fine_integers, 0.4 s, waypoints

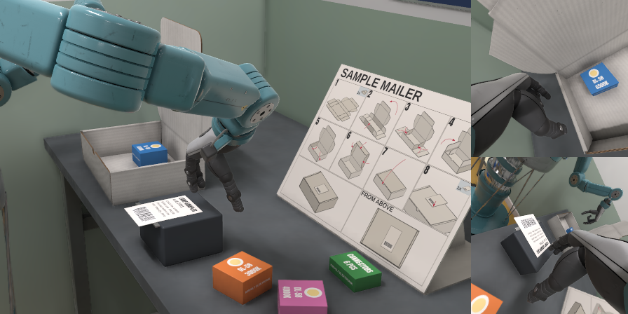R 405 -344 117, 21 1 -98, -6 100 0, 92, tips 15 -7 124, 21 100 125, 4 100 125. L 509 214 133, -27 4 -96, -96 -9 27, 41, tips 15 -8 125, 15 -85 125, 6 -44 74. Base. Camera -133 -1095 533, 57 74 -36, 79 -61 0
40454,-34440,11672,-913,29275,121,9176,1457,-669,12438,2108,9990,12539,382,10023,12502,50865,21354,13250,21865,-20051,-3452,4123,1516,-825,12465,1487,-8531,12548,611,-4364,7433,0,0,0

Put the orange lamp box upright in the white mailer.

38045,-43502,10602,-1827,29269,193,9186,1464,-619,12437,2100,9965,12526,388,9984,12499,50867,21360,13238,21870,-20055,-3460,4103,1521,-812,12463,1489,-8499,12545,610,-4365,7503,-3,-12,-4
